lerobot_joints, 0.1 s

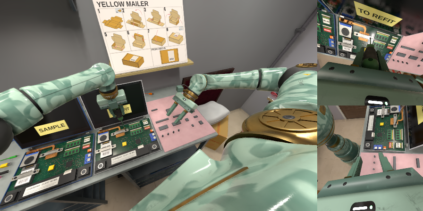R joints 59 88 -77 116 -71 65 80, 333 -295 164, 0 71 -71, 100 -1 0, 49. L joints 96 -11 -102 53 130 -98 80, 501 -84 180, -2 1 -100, -22 -97 0, 33. Torso joints 398. Base. Head -36 46. Camera 112 -48 586, 56 -41 -72, -59 -81 0
{"right_j1.pos": 58.9, "right_j2.pos": 88.0, "right_j3.pos": -76.6, "right_j4.pos": 116.4, "right_j5.pos": -71.2, "right_j6.pos": 64.8, "right_j7.pos": 80.1, "right_grip.pos": 44, "left_j1.pos": 95.8, "left_j2.pos": -10.8, "left_j3.pos": -102.4, "left_j4.pos": 52.8, "left_j5.pos": 129.7, "left_j6.pos": -98.2, "left_j7.pos": 79.7, "left_grip.pos": 30, "t1.pos": 398.3, "forward.pos": 0.0, "left.pos": 0.0, "turn_left.pos": 0.0, "pan.pos": -35.9, "tilt.pos": 46.0}

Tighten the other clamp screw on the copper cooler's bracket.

{"right_j1.pos": 58.8, "right_j2.pos": 87.9, "right_j3.pos": -76.7, "right_j4.pos": 116.3, "right_j5.pos": -71.1, "right_j6.pos": 64.7, "right_j7.pos": 80.0, "right_grip.pos": 44, "left_j1.pos": 98.4, "left_j2.pos": -11.4, "left_j3.pos": -107.6, "left_j4.pos": 53.3, "left_j5.pos": 133.6, "left_j6.pos": -94.1, "left_j7.pos": 105.1, "left_grip.pos": 21, "t1.pos": 399.3, "forward.pos": 0.0, "left.pos": 0.0, "turn_left.pos": 0.0, "pan.pos": -35.8, "tilt.pos": 46.0}
